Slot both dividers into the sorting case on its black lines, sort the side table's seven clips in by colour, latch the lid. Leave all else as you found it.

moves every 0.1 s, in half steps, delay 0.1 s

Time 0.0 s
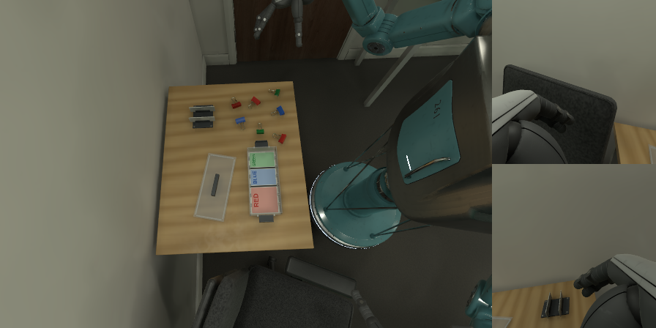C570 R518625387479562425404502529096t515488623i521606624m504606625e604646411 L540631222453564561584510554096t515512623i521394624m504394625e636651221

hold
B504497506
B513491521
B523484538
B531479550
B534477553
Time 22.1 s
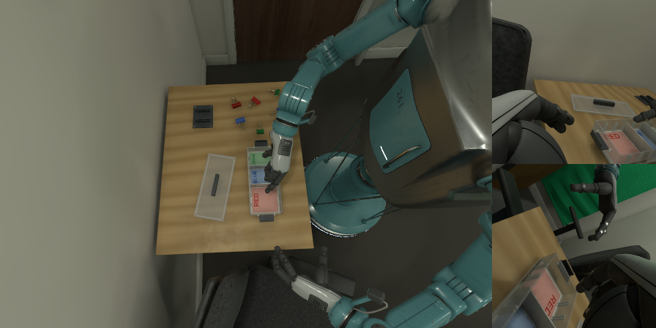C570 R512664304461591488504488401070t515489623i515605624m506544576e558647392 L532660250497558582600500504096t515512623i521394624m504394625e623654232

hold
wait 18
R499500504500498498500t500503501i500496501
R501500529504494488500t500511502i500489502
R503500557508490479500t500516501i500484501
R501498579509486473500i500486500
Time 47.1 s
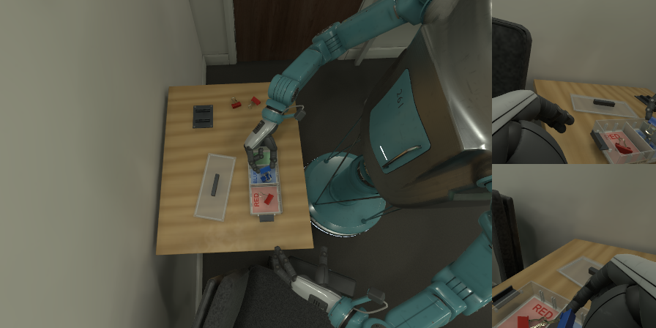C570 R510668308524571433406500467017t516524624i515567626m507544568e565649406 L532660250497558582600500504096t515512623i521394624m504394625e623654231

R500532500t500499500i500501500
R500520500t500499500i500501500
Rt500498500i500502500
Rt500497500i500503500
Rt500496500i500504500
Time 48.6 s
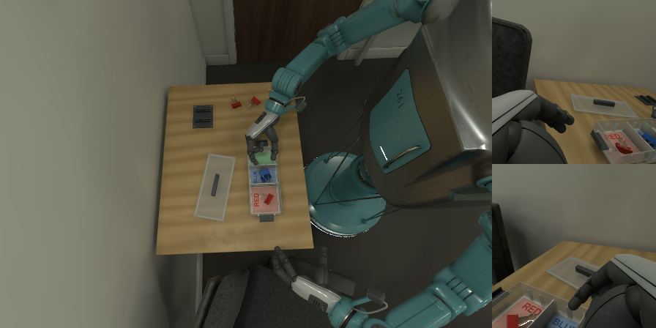C570 R510665319517565426403498476023t515521624i515574626m507544574e573647418 L532660250497557582600500504096t515512623i521394624m504394625e623654232

R499502603488512498500
R499504601488512498500
R498514597488514498500
R499526589488514498500
R499532569488512498500
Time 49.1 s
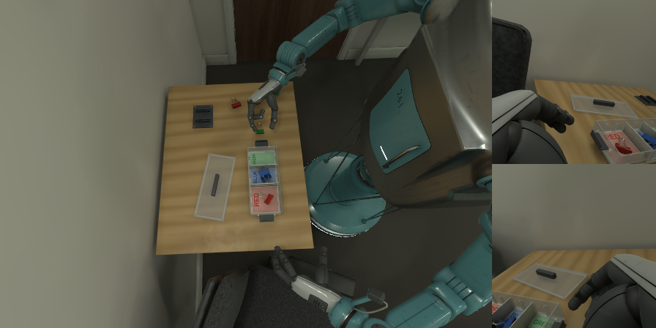C570 R510666346509556418401498488023t515521624i515574626m507544574e585638438 L532660250497557582600500504096t515512623i521394624m504394625e623654232

R500530547490510498500
R500520524
hold
hold
hold
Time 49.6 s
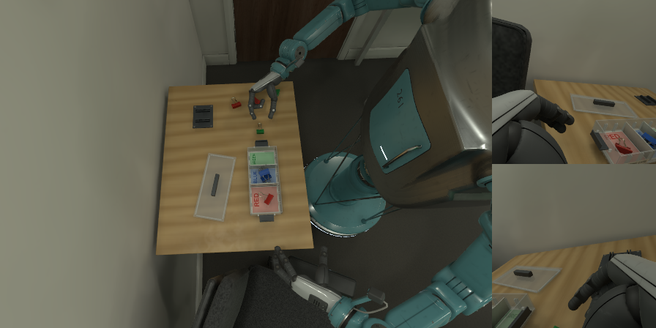C570 R509671354504552415400499494023t515521624i515574626m507544574e588635441 L532660250497557582600500504096t515512623i521394624m504394625e623654232

hold
R497510483
R493520466500502502500
R492528460
R495530467
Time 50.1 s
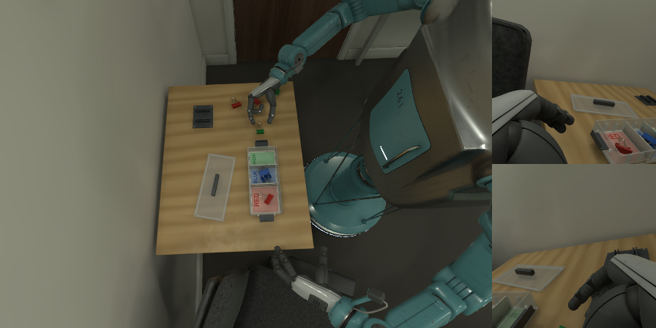C570 R508675349503552414400498495023t515521624i515574626m507544574e587640436 L532660250497558582600500504096t515512623i521394624m504394625e623654231

R496530477
R498526486
R499516494
hold
hold
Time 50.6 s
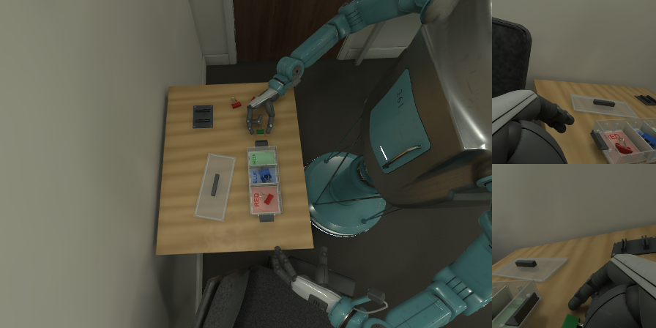C570 R508680345503552414400498495023t516521624i515574626m507544574e586643432 L532660250497558582600500504096t515512623i521394624m504394625e623654231

R500502500t499503500i500496500
Rt499505500i500494500
Ri500494500
Rt499505500i500493500
Rt499505500i500494500
Rt499505500i501493500
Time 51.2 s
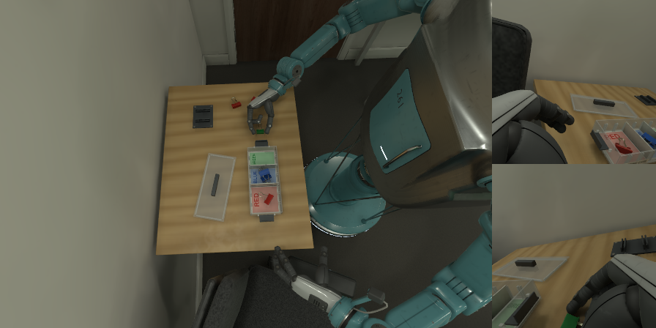C570 R508680345503552414400498495014t516525625i515566626m507544574e586643432 L532660250497558582600500504096t515512623i521394624m504394625e623654232

Rt499505500i501493500
Rt499504499i501495499
Ri500495498m500500497
Ri500496498
Rm500500497
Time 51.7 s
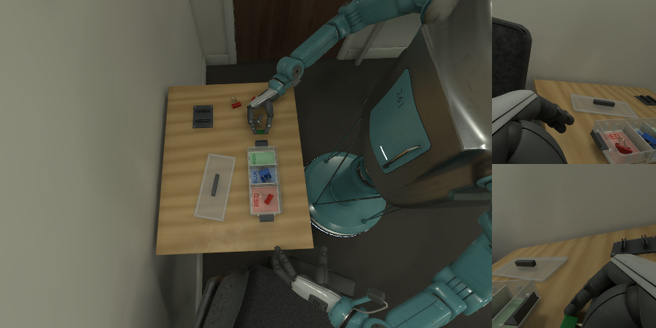C570 R508680345503552414400498495012t517526625i515562626m507544572e586643432 L532660250497558582600500504096t515512623i521394624m504394625e623654232

Rm500500497
hold
R500498500
R500484498
R501464494504498501500
R501446480514494500500
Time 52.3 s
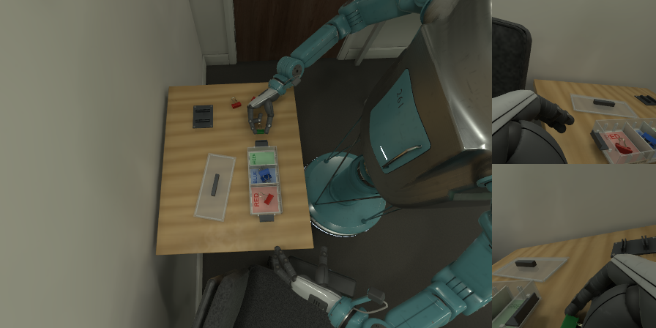C570 R508678345503552415400498495012t516526625i515563626m507544569e587643432 L532660250497558582600500504096t515512623i521394624m504394625e623654232

R502436464524494502500
R500446439528494503500
R501462421530494503500
R503482411530492503500t501505499
R503496411528492503500
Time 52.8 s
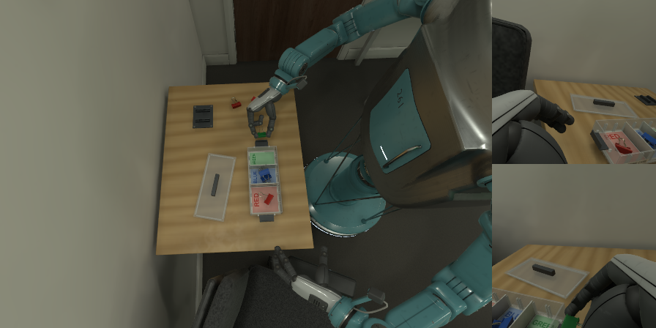C570 R508666331507570429401498489012t516526625i515563626m507544569e577650418 L532660250497558582600500504096t515512623i521394624m504394625e623654232

R502506425526494502500e449510429
R503510446522496502500
R503508472514496500500
R502502490
R500500500500500500500
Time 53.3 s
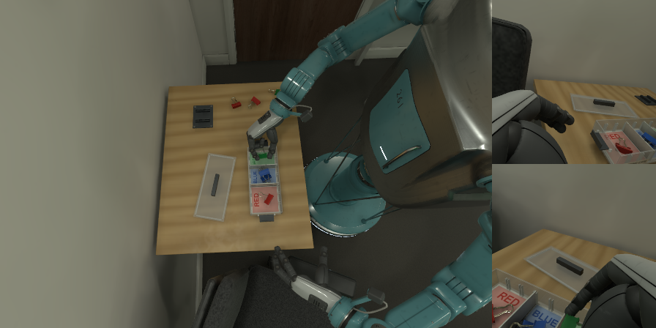C570 R509668317509582444401500484012t516527625i515563626m507544569e569651406 L532660250497558582600500504096t515512623i521394624m504394625e623654231

hold
R500504500
R502518500
R504534503t500504499i500497499
R504540503498500500500t500501500i500499500
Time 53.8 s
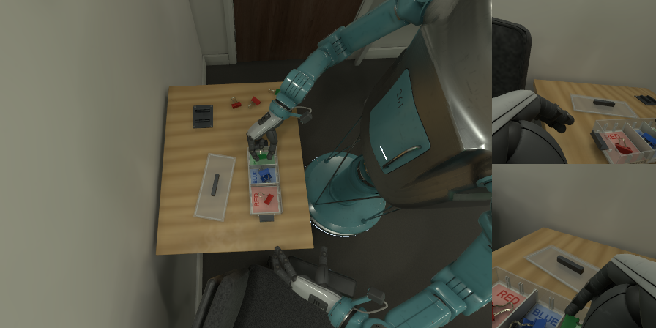C570 R509670317509582443401500484012t516527625i515563626m507544569e571652406 L532660250497558582600500504096t515512623i521394624m504394625e623654231

R502536502t500499500i500501500
R500522500t500498500i500501500
Rt500498500i500502500
Rt500497500i500503500
Rt500496500i500506500m500500501
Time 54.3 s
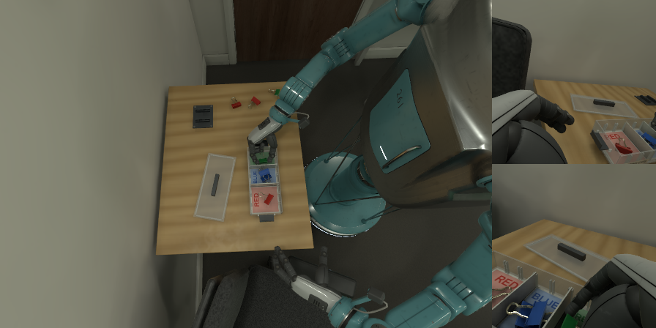C570 R509676317509582443401500484015t516524625i515565626m507544569e573653406 L532660250497558582600500504096t515512623i521394624m504394625e623654231

Rt500499500m500500502
Rm500499503
R500496500m500499503
R500474500500502500500t499501500m499500502
R501450504498508500500t499499500i500501500m499500502
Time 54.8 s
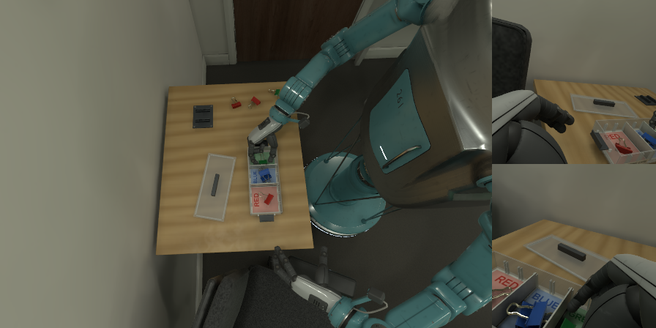C570 R510675317509582443401500484019t516523625i515570626m507543572e572653406 L532660250497558582600500504096t515512623i521394624m504394625e623654231

R503446519494518501500t500494500i500506500
R506456539489528504500t500494500
R507476570487534506500
R509494595487536504500e578502558
R511502605487534504500e585494565
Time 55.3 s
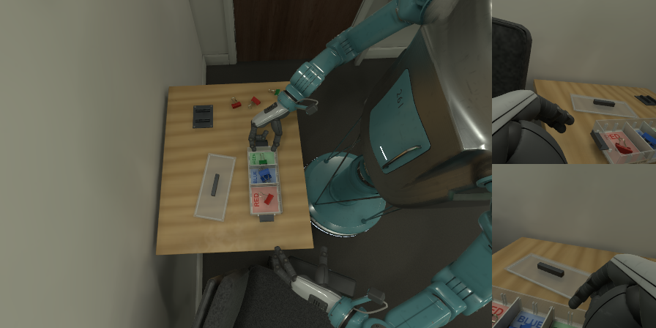C570 R510665328493577436400496507027t515518625i515576626m506543574e584654413 L532660250497557582600500504096t515512623i521394624m504394625e623654231

R511502607485534506500e589490559
R508504609485536506500e593488550
R508504609487536504500e591484539
R511504607487536504500e589482527
R509506605487536504500e586484516
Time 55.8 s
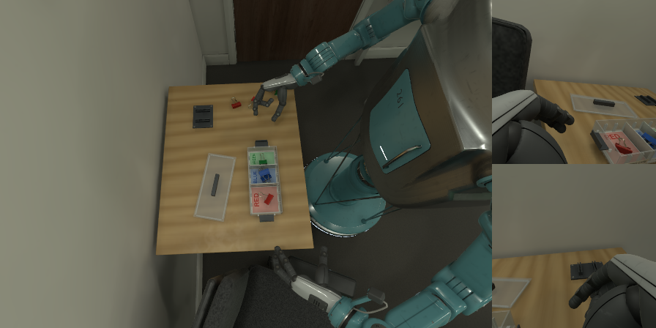C570 R512665357469567433408496539027t515517625i515576626m506543574e608650426 L532660250497557582600500504096t515512623i521394624m504394625e623654232

R509514595487536506500e582490497
R507524582487536506500e577498476
R505532566489532504500
R504532547491526503500
R504524525496516501500
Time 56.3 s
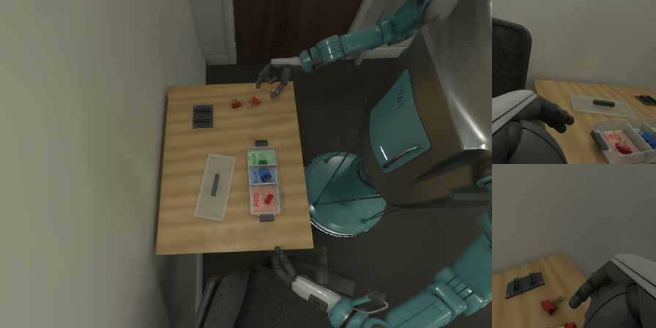C570 R513670380446558439424498565027t515517625i515576626m506543574e626650420 L532660250497558582600500504096t515512623i521394624m504394625e623654232

hold
R500502500500502500500
hold
R496500497
R486508489
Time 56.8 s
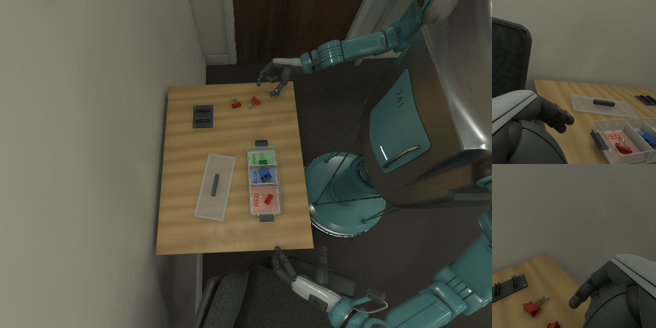C570 R513672382442556441428498569027t515517625i515576626m506543574e627651418 L532660250497558582600500504096t515512623i521394624m504394625e623654232

R472518483
R469524479
R473528481
R482528485
R489526492
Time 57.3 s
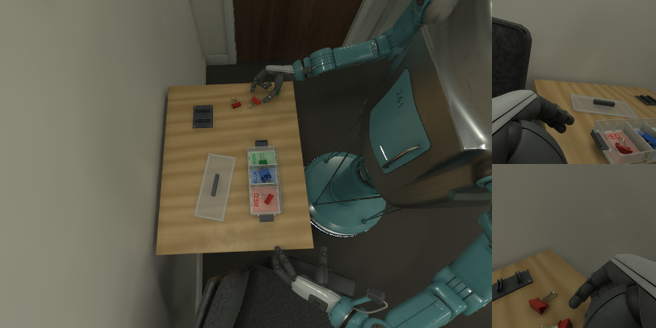C570 R507677377442556441428498569027t515517625i515576626m506543574e621655412 L532660250497558582600500504096t515512623i521394624m504394625e623654232

R495516495
hold
hold
Rt500505500i500496500
Rt499507500i500494500
Rt499507500i500493500
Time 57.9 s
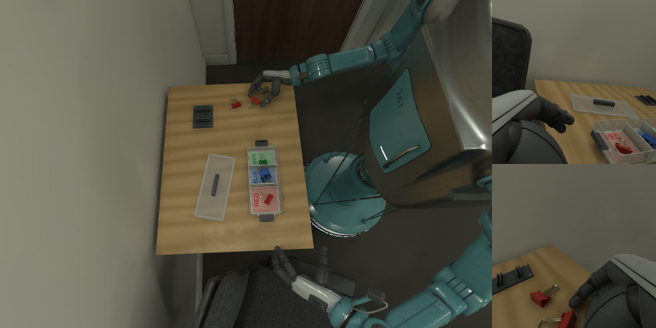C570 R506680376442556441428499569025t516519625i515575626m506543574e621656411 L532660250497558582600500504096t515512623i521394624m504394625e623654232

Rt499506500i500493500
Rt499505499i500493499
Rt499503499
Rt499505499i500495499
Rm500500498
Rm500500497
hold
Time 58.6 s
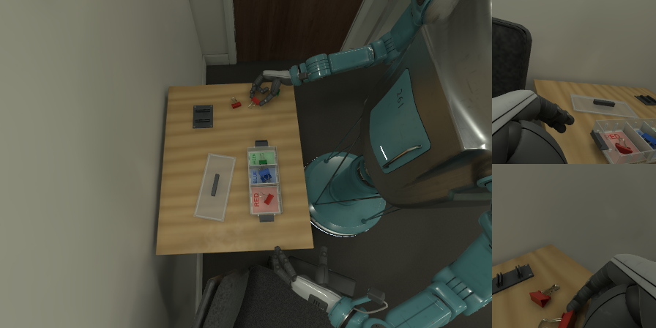C570 R506680376442556441428499569016t516524625i515568626m506543572e621656411 L532660250497558582600500504096t515512623i521394624m504394625e623654232

Rm500500497
hold
hold
R500482500
R501460494
R499438480502502498500e481504503
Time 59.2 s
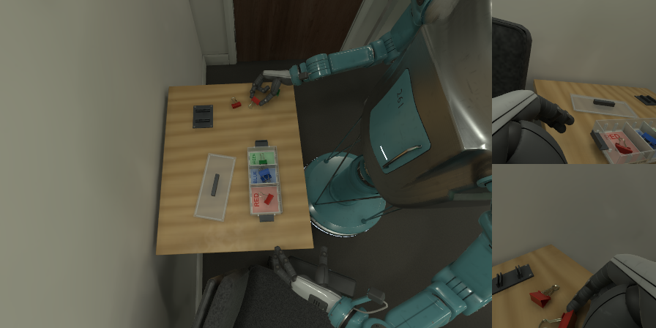C570 R506677376442556441428498569016t515525625i515568626m506543569e620656411 L532660250497558582600500504096t515512623i521394624m504394625e623654232

R496428461503504496500
R490442436503504496500
R486466413503502496500
R484484400503502496500e450524425
R483494396503502496500e436514447
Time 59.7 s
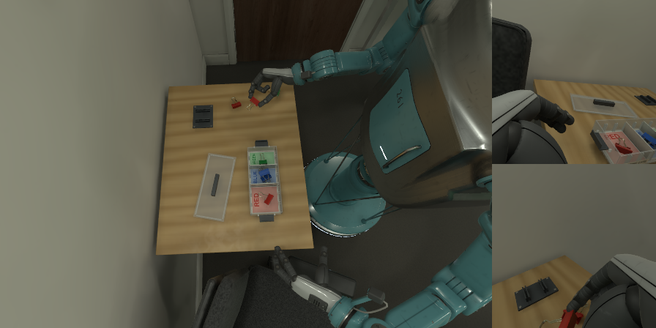C570 R504664360443560444429499571016t515525625i515568626m506543569e610662398 L532660250497558582600500504096t515512623i521394624m504394625e623654231

R481498395503502496500e423506463
R481498395503502496500e416500466
R483498396503504496500t501505499m500501499e413494463
R483500396503504496500e410488459
R483500398503502496500e420486444
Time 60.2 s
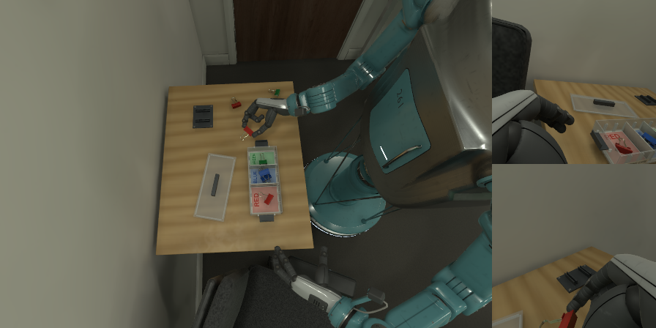C570 R499663332443563448432499573016t515525625i515568626m506544568e588661387 L532660250497558582600500504096t515512623i521394624m504394625e623654231

R483500398503502494500e439484425
R483498396e439474425
R485498394503502496500e428462433
R497500396503502494500e427456437
R514500401503502494500e440454435
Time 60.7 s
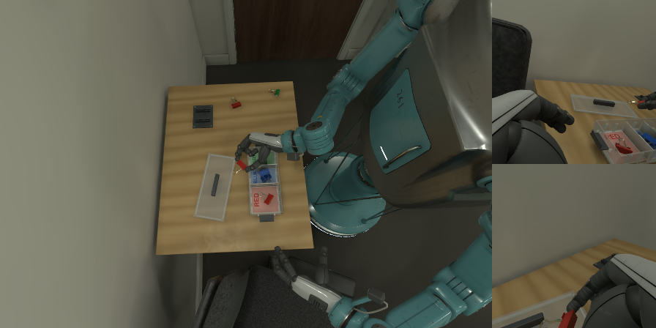C570 R494664305444567451434499575016t515525625i515568626m506544568e569653369 L532660250497558582600500504096t515512623i521394624m504394625e623654231

R543500414503502494500e461460445
R566502432503504494500t501505499i501494499e477468456
R565508452t501504499i501495499e487478467
R548512469501502496500t501505499e496486477
R527510484t500504499e498494488
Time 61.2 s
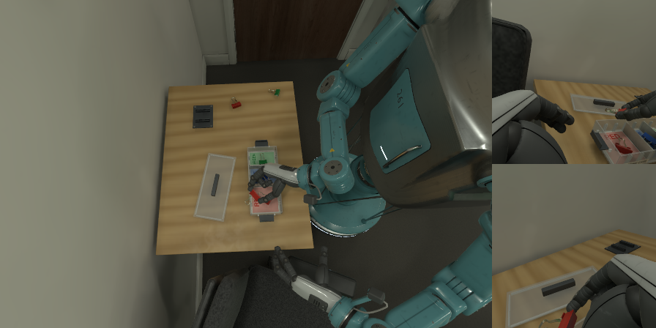C570 R507665286444570455436500577016t516525625i515568626m506544568e563646357 L532660250497558582600500504096t515512623i521394624m504394625e623654232

hold
hold
hold
R500522502502498498500e495498505
R502544502t501504499i500497499e490498509
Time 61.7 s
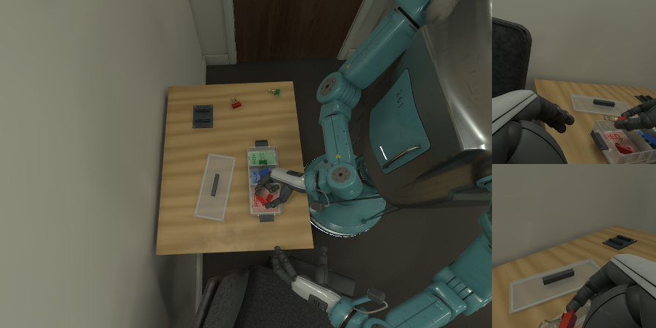C570 R509666285445570455436500577016t516524624i515568626m506544568e563645357 L532660250497558582600500504096t515512623i521394624m504394625e623654231

R502550500t500501500i500499500e489496506
R500544500t500499500i500501500e489494504
R500528500t500498500i500501500e493496503
Rt500498500i500502500
Rt500497500i500503500
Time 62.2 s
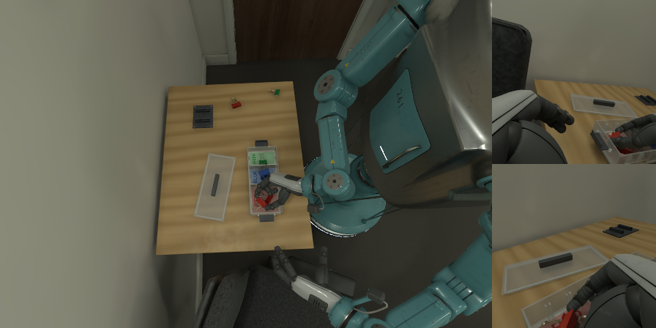C570 R509677285446571455436500577019t516523624i515569626m506544568e561644358 L532660250497558582600500504096t515512623i521394624m504394625e623654231

Rt500496500i500505500m500500501
Rt500498500m500500502
Ri500502500m500500505
R500496500
R500474502500498500500m500500503
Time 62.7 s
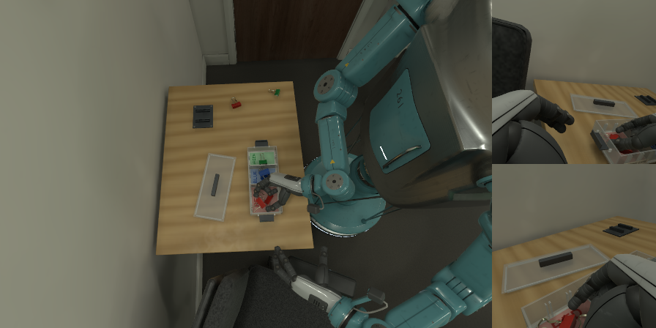C570 R509676285446571455436500577024t515520624i515574626m506544571e561644358 L532660250497558582600500504096t515512623i521394624m504394625e623654231

R497450504500494500500t500498500i500502500m500500502
R493446517496484501500t500497500e466490543
R488456535494472501500e456490580
R479474565494466501500e460494619
R473490591493466503500e471494647
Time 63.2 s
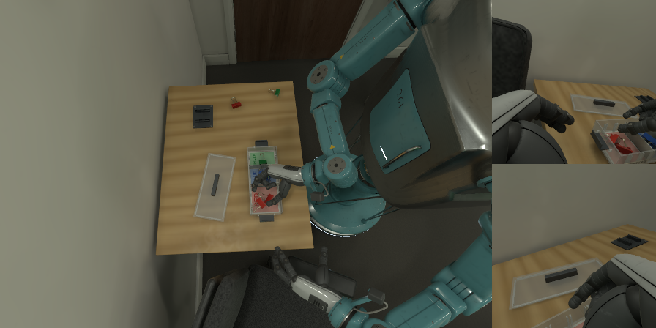C570 R508665290453569445425502566028t515517624i515576626m506544574e552642374 L532660250497557582600500504096t515512623i521394624m504394625e623654232

R470498605493466503500e483486661
R470500607494464501500e497472662
R470500607494464501500e510458658
R470500609493466503500e520444647
R470502609493466503500e528434634
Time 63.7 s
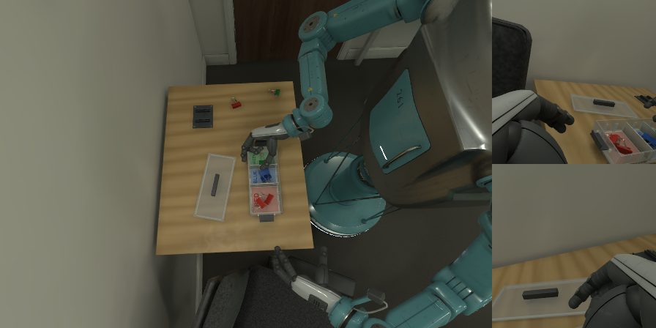C570 R501665317472565429408503539028t515517624i515576626m506544574e553634416 L532660250497557582600500504096t515512623i521394624m504394625e623654232

R468502606494464501500e531428617
R468502606494464501500e530424598
R470502605494464501500e524420577
R471500603494464501500e509410556
R469498598493466503500e487400532
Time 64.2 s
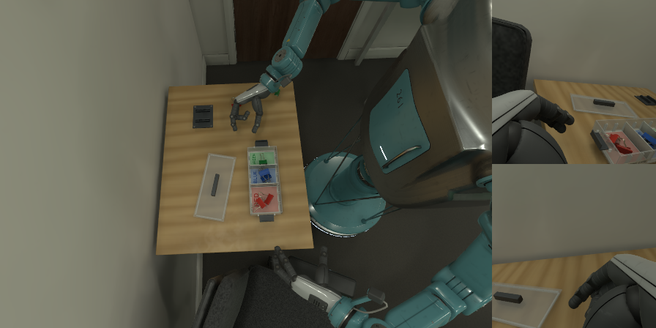C570 R494665345496561421400503507028t515517624i515576626m506544574e559613440 L532660250497557582600500504096t515512623i521394624m504394625e623654231

R467498600491468503500e474402512
R469500602492466501500e470426495
R472510597494464501500
R478524584496462499500
R481530566496468501500
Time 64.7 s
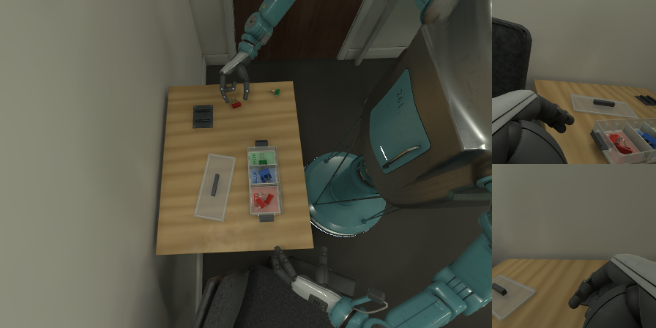C570 R487666372520556419403500476028t515517624i515576626m506544574e552599438 L532660250497558582600500504096t515512623i521394624m504394625e623654231

R486532546496474501500
R494522525498484500500
hold
hold
hold
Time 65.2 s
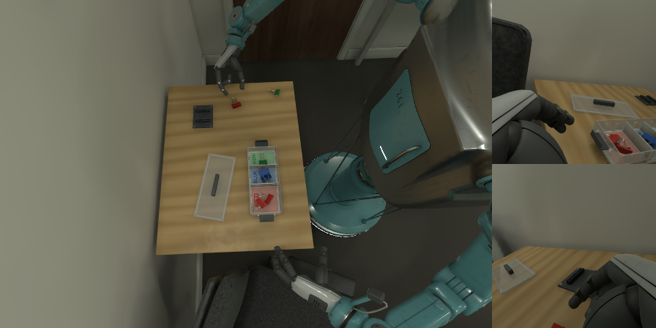C570 R485671380532554422408499461028t515517624i515576626m506544574e547605431 L532660250497558582600500504096t515512623i521394624m504394625e623654231

R503510484498500500500
R505522468498500502500
R506528463
R505530468
R504530478
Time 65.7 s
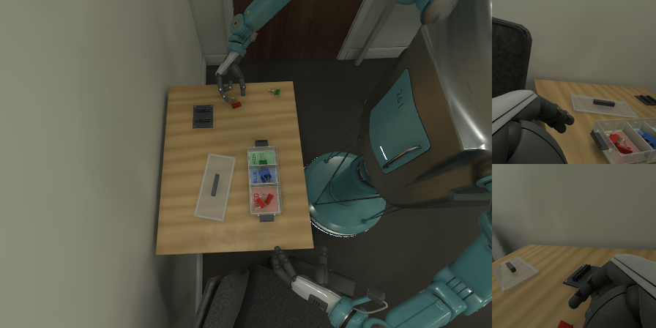C570 R486675374532553422408498461028t515517624i515576626m506544574e546608429 L532660250497558582600500504096t515512623i521394624m504394625e623654231

R504528487
R503516494
hold
Rt499500500
Rt499504500i500496500
Rt499506500i500494500
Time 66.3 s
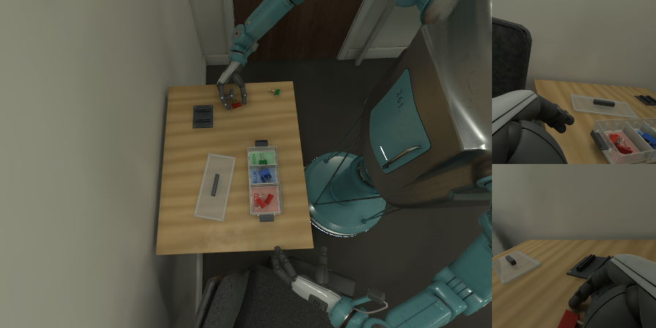C570 R486680372532553422408498461028t516517624i515576626m506544574e546611427 L532660250497558582600500504096t515512623i521394624m504394625e623654231

Ri500493500
Rt499505500i500493500
Rt499504500i500493500
Rt499505500i500493500
Rt499502499i500496499
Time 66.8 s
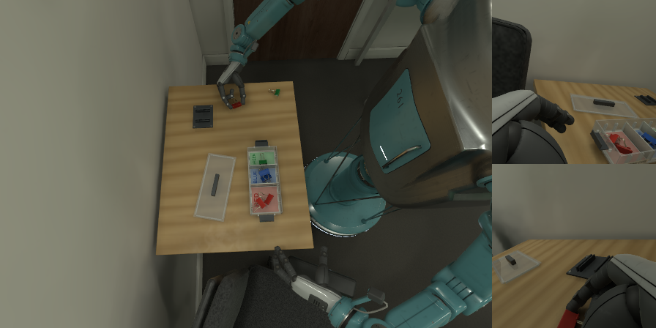C570 R486680372532553422408498461018t517523625i516567626m506544574e546611427 L532660250497558582600500504096t515512623i521394624m504394625e623654231

Rt499506499i500493498m500500498
Rt499505499i500495498m500500497
Rt499504499i500496499m500500497
Rm500500497
Rm500500497
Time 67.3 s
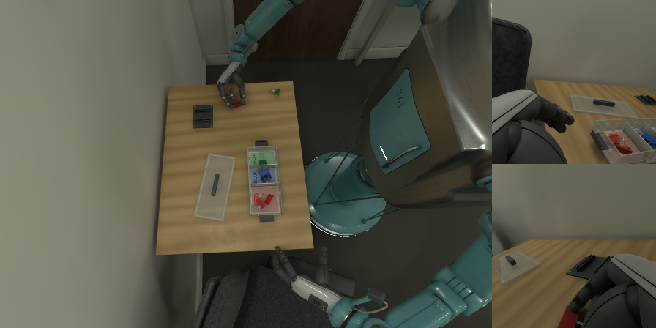C570 R486680372532553422408498461017t516522625i515565626m506544571e546611427 L532660250497558582600500504096t515512623i521394624m504394625e623654231

hold
R500498500
R500482498
R501460492500498500500
R505440472504494503500
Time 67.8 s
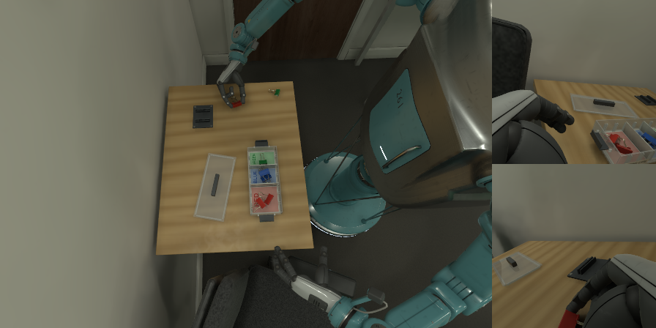C570 R487676371532554422408498461017t515522624i515565626m506544569e546608429 L532660250497558582600500504096t515512623i521394624m504394625e623654231

R508432451506492503500
R509448422506492503500
R508474402506492503500
R506490391506490503500
R506496391506492503500
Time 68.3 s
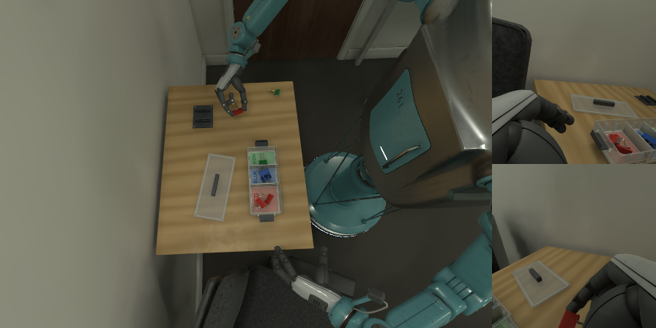C570 R489665350537559428412498453017t515522624i515565626m506544569e542599426 L532660250497558582600500504096t515512623i521394624m504394625e623654231

R506498391506492503500
R506498391506492503500
R506500391506492503500
R508500392504492503500
R510498390504492503500
